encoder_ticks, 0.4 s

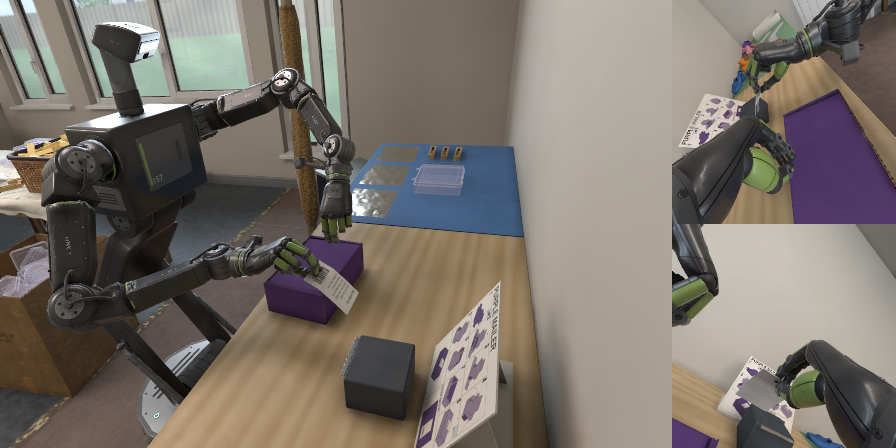R joints 30 37 -49 106 -50 -45 89, 608 -162 179, 88 5 -47, 47 2 88, 0, tips 15 41 124, 23 53 125, 6 53 124, -10 43 55, -22 42 51. L joints 109 16 -132 71 -23 37 122, 566 24 152, 0 0 -100, -25 97 0, 0, tips 15 -36 122, 24 -49 125, 5 -49 125, -10 -42 57, -22 -41 52. Torso joints 419. Base. Camera 971 -785 658, -39 80 -46, 91 40 -8
2389,2470,1488,3253,1484,1533,3065,0,15,41,124,23,53,125,6,53,124,-10,43,55,-22,42,51,3292,2227,541,2859,1786,2471,3440,0,15,-36,122,24,-49,125,5,-49,125,-10,-42,57,-22,-41,52,419,0,0,2048

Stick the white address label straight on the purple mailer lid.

2336,2370,1433,3343,1354,1404,2996,0,15,49,121,22,49,124,5,48,122,-11,44,55,-22,42,51,3292,2227,541,2858,1785,2471,3440,0,17,-54,115,21,-40,120,5,-40,119,-10,-43,57,-21,-42,51,419,0,0,2048
